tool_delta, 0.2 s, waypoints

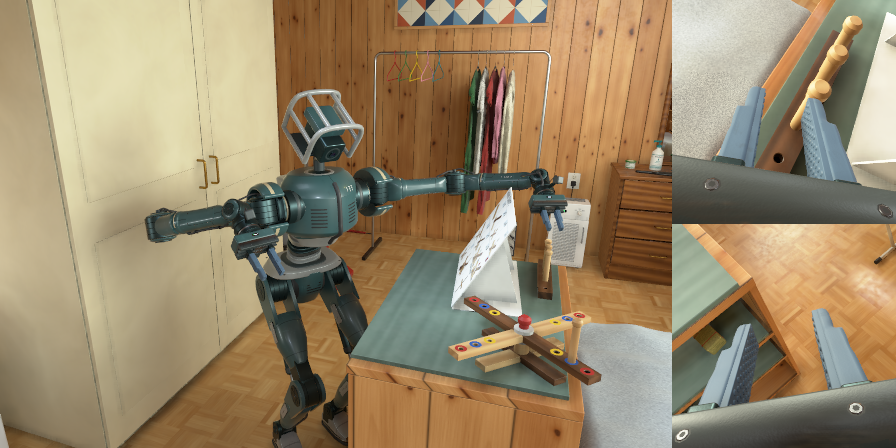R -167 521 1200, 50 58 -65, -79 0 -61, 41. L 712 542 1606, -1 57 -82, -100 0 1, 29. Base. Camera 1544, 0 31 95, 100 1 0

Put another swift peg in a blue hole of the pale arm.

R500500499 L472515526494499504500 B500500500
